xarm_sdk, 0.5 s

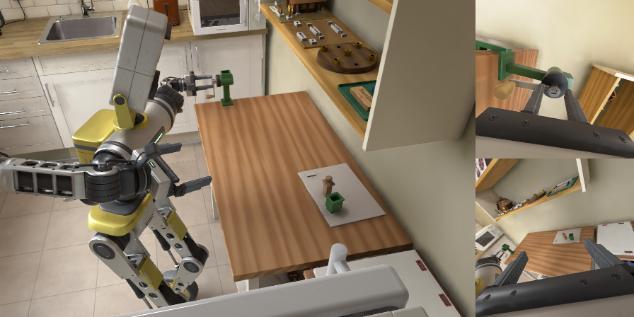R 323 -225 1292, 50 81 -30, 80 -56 -20, 110. L -7 786 950, 89 46 0, -2 4 100, 39. Base. Camera 631 -864 1854, -23 75 -62, 96 28 -2
right.set_servo_cartesian([322.7, -225.1, 1292.1, -145.5, -69.0, 22.1])
right.set_gripper_position(850)
left.set_servo_cartesian([-7.1, 786.2, 950.1, 89.8, 2.5, 117.4])
left.set_gripper_position(305)
base.move(0.0, 0.0, 0.0)

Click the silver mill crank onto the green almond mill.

right.set_servo_cartesian([322.9, -225.0, 1292.0, -145.5, -68.9, 22.1])
left.set_servo_cartesian([-21.5, 763.7, 950.3, 91.5, 0.0, 114.9])
left.set_gripper_position(306)
